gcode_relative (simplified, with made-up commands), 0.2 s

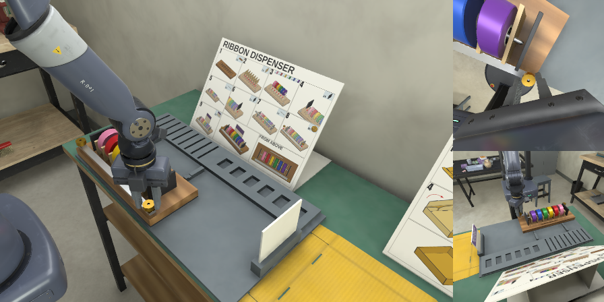R 373 -46 70, 1 0 -100, 67 -74 0, 31. Base. Camera 121 -549 637, 55 56 -61, 72 -70 1

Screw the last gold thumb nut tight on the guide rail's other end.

G91 G1 X0.0 Y0.0 Z0.0 A0.0 B0.0 C0.0 S13.3
